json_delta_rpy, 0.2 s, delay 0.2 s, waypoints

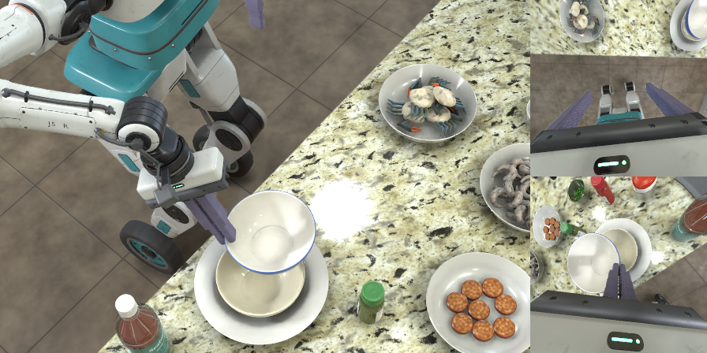R 475 -402 144, 40 2 -92, -78 -52 -35, 3. L 370 -42 309, 0 0 -100, 0 -100 0, 128. Camera 857 -807 1188, -31 43 -85, 86 51 -5

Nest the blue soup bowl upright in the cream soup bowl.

{"right": {"position": {"x": -0.1, "y": -33.2, "z": -4.3}, "rotation": {"roll": -0.1, "pitch": -0.3, "yaw": -3.6}, "grip": 0.01}, "left": {"position": {"x": -0.2, "y": 0.2, "z": 0.1}}}
